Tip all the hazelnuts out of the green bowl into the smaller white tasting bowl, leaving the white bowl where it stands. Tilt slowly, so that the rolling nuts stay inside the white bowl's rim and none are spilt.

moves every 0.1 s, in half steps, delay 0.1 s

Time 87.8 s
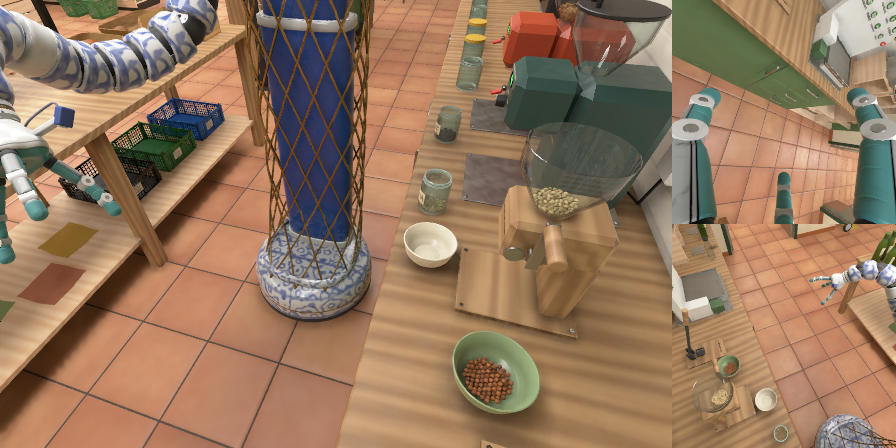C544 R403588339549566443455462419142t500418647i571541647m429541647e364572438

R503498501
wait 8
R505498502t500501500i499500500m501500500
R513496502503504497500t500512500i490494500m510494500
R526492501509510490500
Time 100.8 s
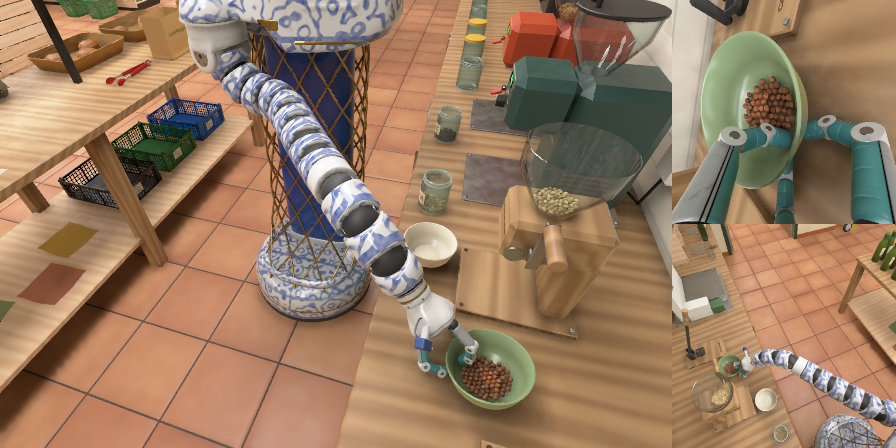C544 R555665325559564450451577541018t500501633i520516633m480514634e488620422

hold
Rt500516487
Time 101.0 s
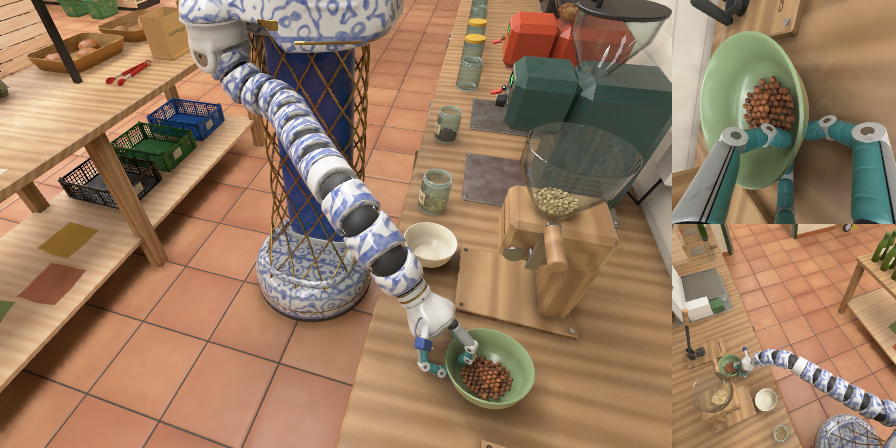C544 R555665325559564450451577541019t500501633i520517633m480515634e488620422

hold
hold
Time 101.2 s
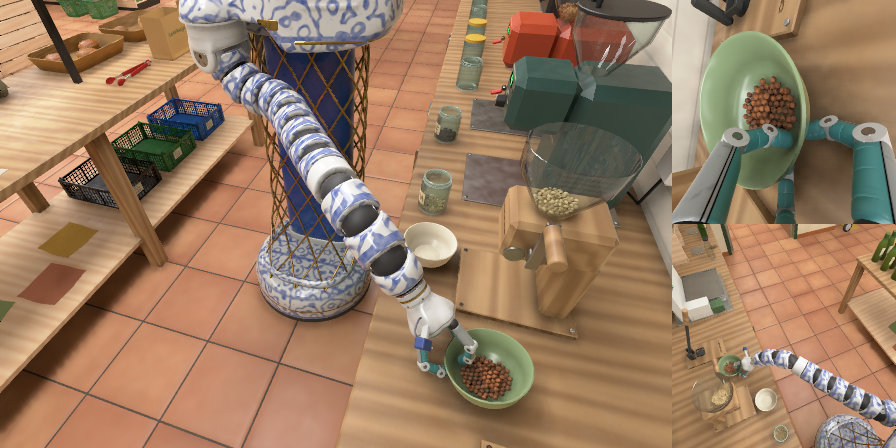C544 R555665325559564450451577541020t500502633i520518634m480515634e488620422

hold
R497506503
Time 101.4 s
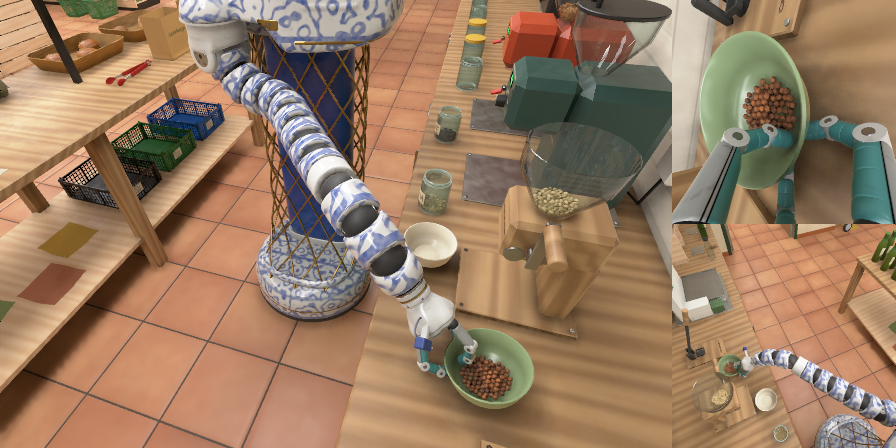C544 R555665325559564450451577541020t500502633i520518634m480515634e488620422

R497502503
R497492503
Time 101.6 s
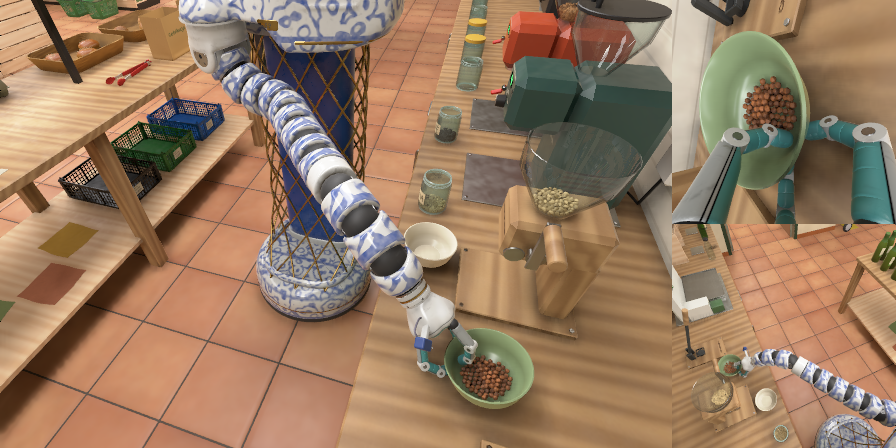C544 R555665325559564450451577541020t500502633i520518634m480515634e488620422

R497478503500502500500e499498503
R497456503497502497500e496496508
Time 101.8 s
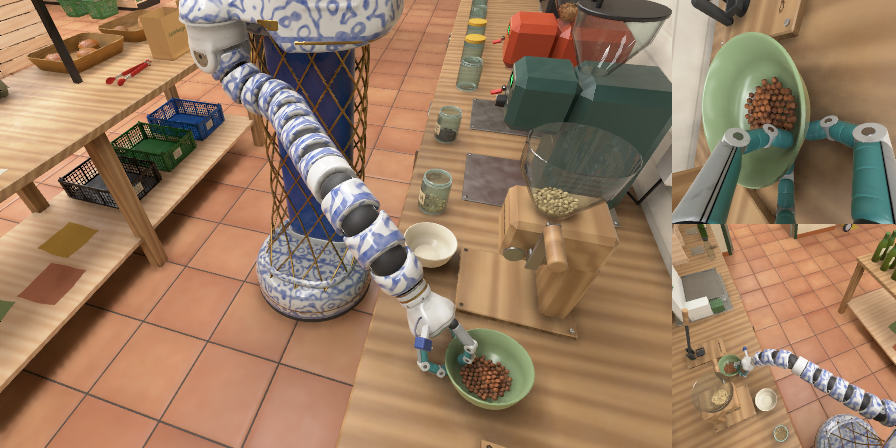C544 R555665325559564450451577542021t500503633i520518634m480516634e488620422

R499434503494500494500
R499418504493500492500t500513487
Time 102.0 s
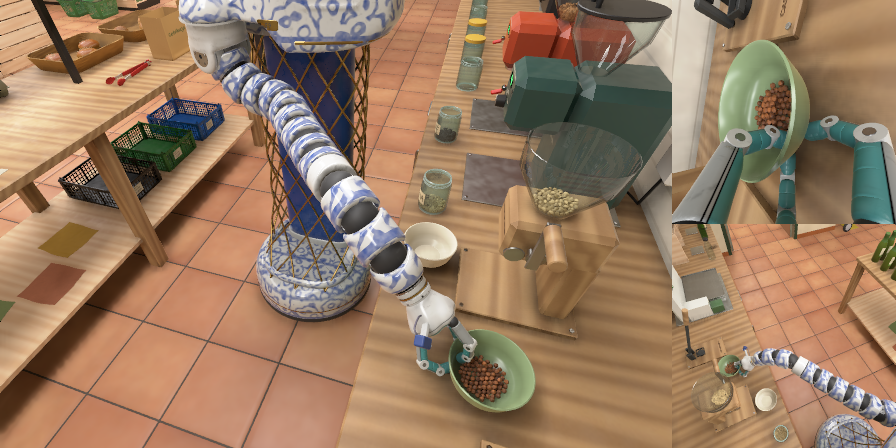C544 R555663325558564450452577542024t500505632i521518633m480518634e488620422

R497418503493500492500t500514487m500492499
R496432501493500492500t500514487
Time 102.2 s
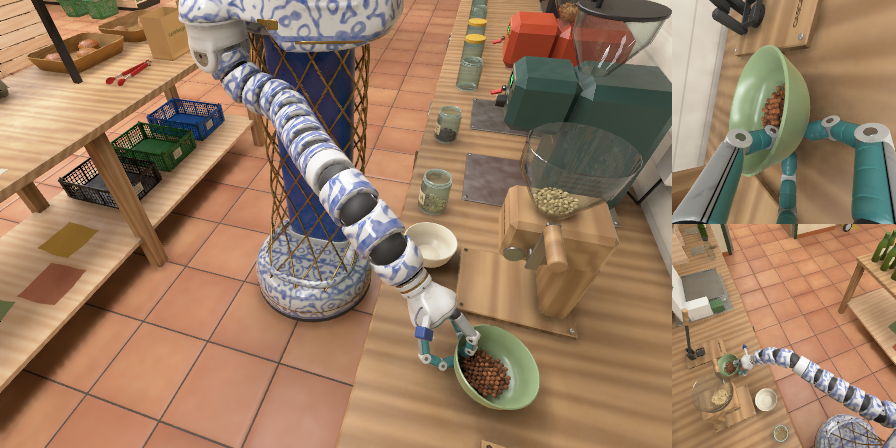C544 R555656325560562449453579540025t500505632i521519634m480519634e488618423

R501448502t500514487
R501470502496500495500t500514487
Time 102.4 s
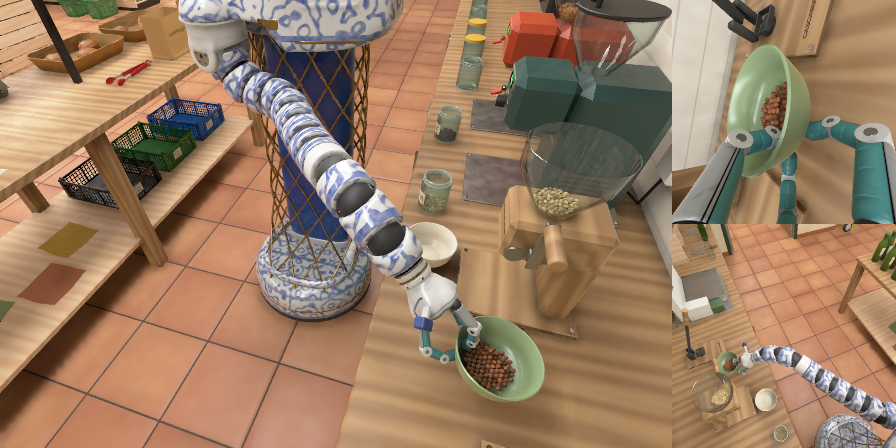C544 R555650325561559447455580539026t500506632i521519634m480519634e487617424

Rt500515487i498491498
hold
